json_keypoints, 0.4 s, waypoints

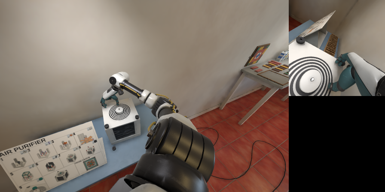R 471 -460 227, 0 0 -100, 78 62 0, 67, tips 15 4 125, 24 88 126, 6 84 125, -10 40 66, -22 39 59. Base. Head -64 42. Camera 26 -82 795, 33 -66 -67, -90 -44 0
{"arm": {"points": [471.1, -459.9, 346.5, 437.2, -487.1, 226.5, 505.1, -432.8, 226.5], "thumb": [14.8, 4.1, 124.7], "index": [23.6, 87.7, 125.7], "middle": [6.0, 84.4, 125.2], "ring": [-9.9, 40.0, 65.7], "little": [-21.7, 39.5, 59.3]}, "base": [0.0, 0.0, 0.000], "head": [-1.115, 0.734]}

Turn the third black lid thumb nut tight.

{"arm": {"points": [503.4, -454.9, 344.7, 467.5, -483.4, 224.8, 538.5, -426.1, 224.6], "thumb": [15.0, 4.1, 124.6], "index": [23.7, 89.0, 125.7], "middle": [7.4, 92.1, 125.1], "ring": [-9.9, 39.9, 65.7], "little": [-21.6, 39.6, 59.1]}, "base": [0.0, 0.1, 0.000], "head": [-1.113, 0.733]}
